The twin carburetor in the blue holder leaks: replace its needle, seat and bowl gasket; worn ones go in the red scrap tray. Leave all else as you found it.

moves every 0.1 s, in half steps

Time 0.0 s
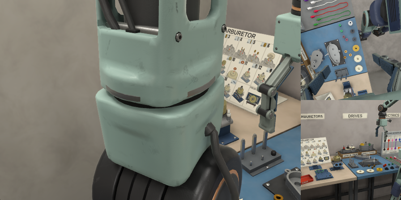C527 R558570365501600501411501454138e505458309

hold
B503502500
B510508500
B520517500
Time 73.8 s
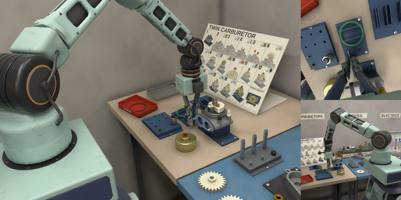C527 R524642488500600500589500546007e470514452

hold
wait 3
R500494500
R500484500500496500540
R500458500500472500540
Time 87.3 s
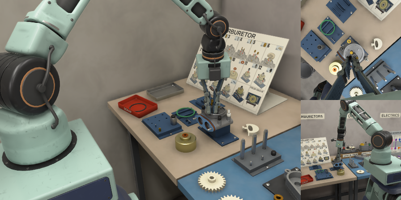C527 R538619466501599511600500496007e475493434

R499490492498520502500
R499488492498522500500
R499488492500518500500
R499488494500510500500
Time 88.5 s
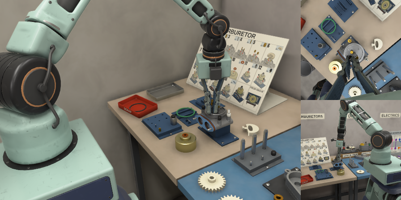C527 R538618466500599510600500500007e475493434

R500488496500498500500
hold
hold
R500488498500514502500
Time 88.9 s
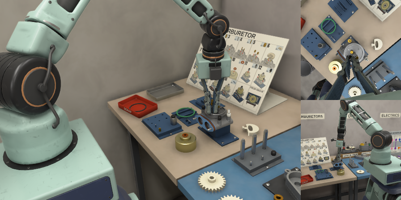C527 R538618466500599511600500499007e475493434

R500488498500528502500
R500488498500528500500
R500488498500520500500
R500490498498510500500
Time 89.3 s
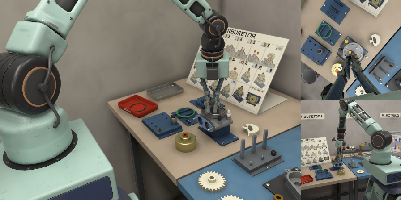C527 R538618466501599511598501482007e473493435

R500488498498502500500
R500488500500486500500
R500488500500472500500
R502488500500472500500
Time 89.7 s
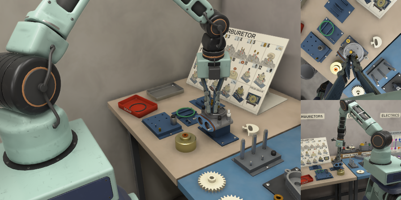C527 R538618466500599510600501495007e474493435

R500488500500482500500
R500488500500490500500
hold
R500488500502498500500
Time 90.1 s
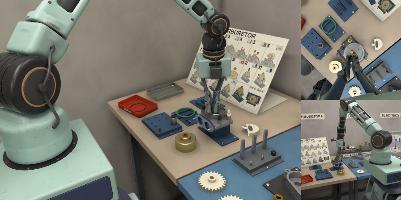C527 R538618466500600510600500501007e474493434

hold
hold
R500494500500502500500
R500500500500504500504
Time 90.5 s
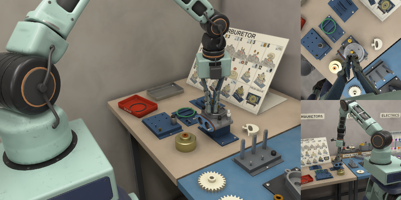C527 R538618466500600510600500500007e474493435

hold
R500504498
R498510500500502502500
R498514502500504502489
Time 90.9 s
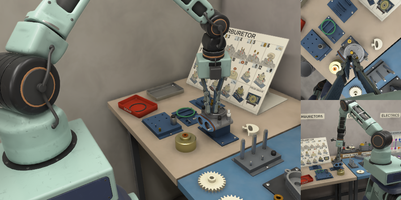C527 R538618467500599511600500499011e475493435

hold
hold
hold
hold
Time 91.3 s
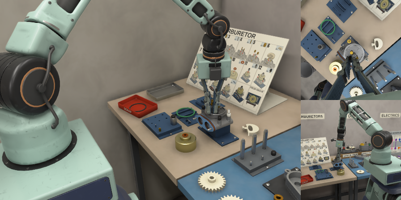C527 R538619467500599511600500498007e475494435

hold
hold
hold
R500498496500510500500
R499490492500522500500
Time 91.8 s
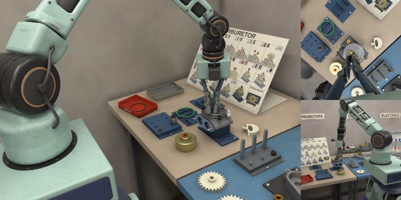C527 R538619466501599511600500492007e474493435

R499488492500522500500
R499488494498518500500
R499488494
hold
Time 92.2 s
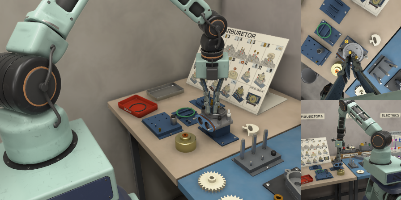C527 R538618466502599510599500484007e473493436

R499488494502490500500
R502488496502476500500
R502486496500474502500
R502486496500480502500
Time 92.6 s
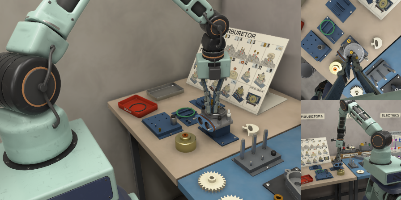C527 R538618466500599510600500497007e474493435

R502488496500488500500
hold
hold
R500488496500514502500
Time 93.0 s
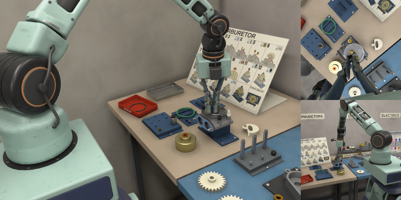C527 R538618466500599510600500500007e474493435

R500488498500528500500
R500488498500528500500
R500488498500522500500
hold
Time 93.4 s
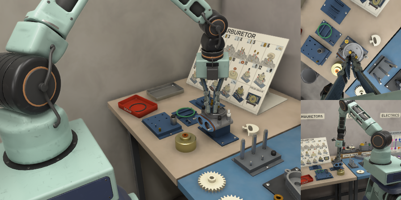C527 R538618466501599511599500484007e473493436

R500488498498504500500
R500488498500490500500
R500488500500476500500
R502488500500472500500
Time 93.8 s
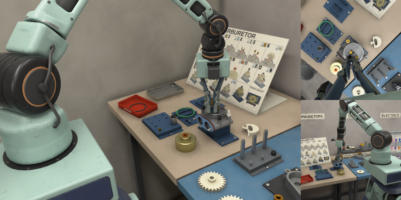C527 R538618466501600510600500494007e473493435

R500488500502478500500e512492484
hold
R500488498502496502500
hold
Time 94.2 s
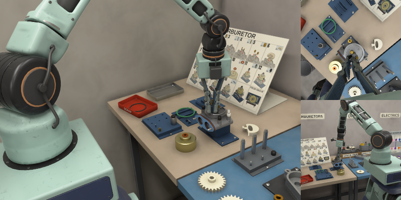C527 R538618466500599510600500501007e475492434

hold
R500494500500500500500
R500500502500502500510
R500500502500502500504
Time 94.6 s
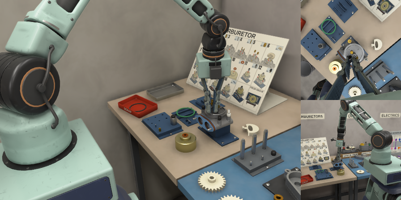C527 R538618466500599511600500500011e475493434

R500502500
R498508500500502502500
R496512500500504502500
hold
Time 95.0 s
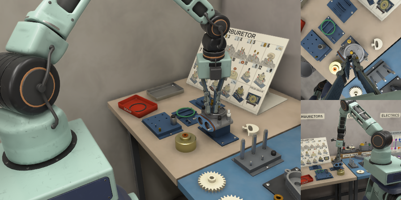C527 R538618466500599511600500498011e475493434

R498508502
hold
R498504502500500500495
R498504502500500500495
R498504502500500500495
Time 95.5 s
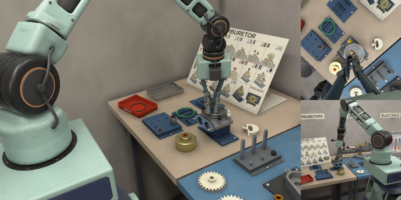C527 R538619467500599511600500498008e475493434

hold
hold
hold
hold
hold
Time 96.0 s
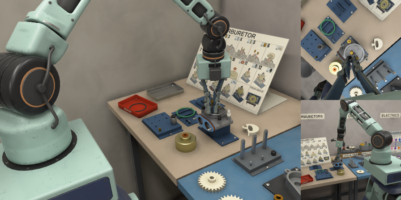C527 R538619467500599511600500498007e475493435

R500496496500512500500
R499490492500522500500
R499488492500522500500
R499488494500518500500
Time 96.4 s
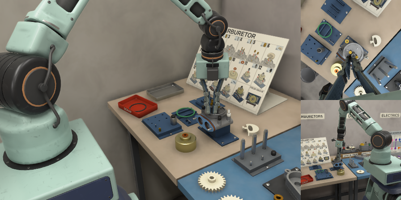C527 R538618466502599511599500485007e473493435

R499488494500510500500
R499488494500502500500
R502488496500488500500
R502488496500474500500
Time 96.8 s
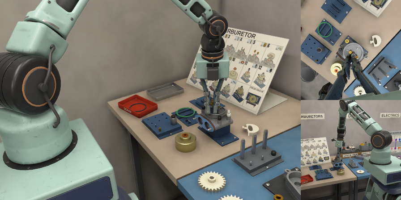C527 R538618466501599510599500489007e474493435

R502488496500474500500
R502488496500482500500
R500490496500490500500
hold
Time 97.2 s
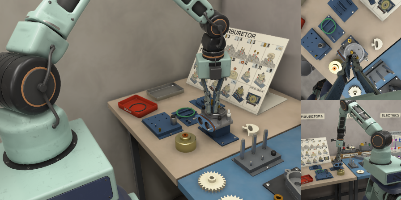C527 R538618466500600510600500501007e475493434

hold
R500496498502500502500
R500500500500502502504
hold
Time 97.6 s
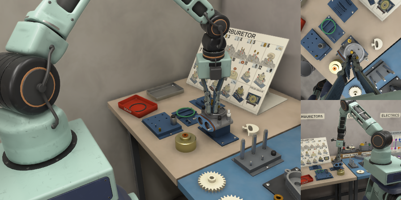C527 R538618466500599510600500500009e475493434

R500502502500500500500
R500506502500502500500
R500506502500504500500
R500504502
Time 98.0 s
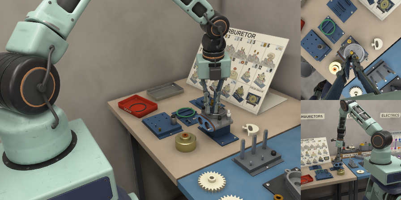C527 R538619467500599511600500498011e475493435

hold
R500502502500500500495
R500502502500500500495
R500502502500500500495
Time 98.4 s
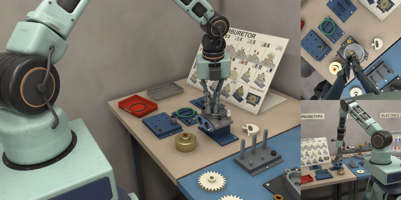C527 R538619467500599510600500498008e475493435

hold
hold
hold
hold
hold
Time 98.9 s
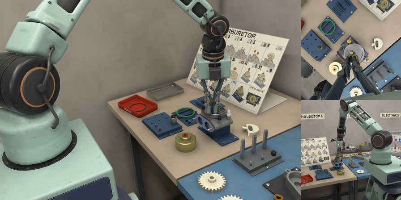C527 R538619467500599510600500498007e475494435

R500494496500512500500
R499490492500522500500
R499488492500522500500
R499488494500518500500
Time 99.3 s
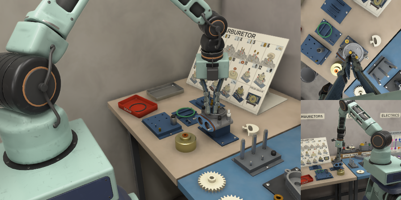C527 R538619466502599510599500485007e473493435

R499488494500512500500
R499488494500502502500
R502488496500488502500
R502488496502476500500
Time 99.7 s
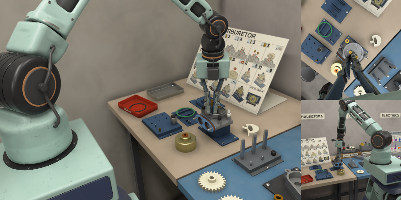C527 R538618466501599510599500489007e473493436

R502488496502474500500
R502488496500480500500
hold
hold
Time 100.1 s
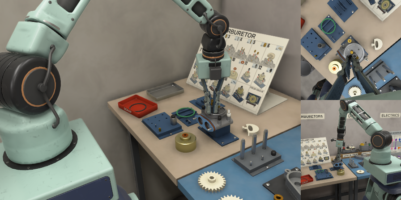C527 R538618466500600510600500500007e474493435

R500488498502514502500
R500488498502528502500
R500488498500526500500
R500488498500518500500
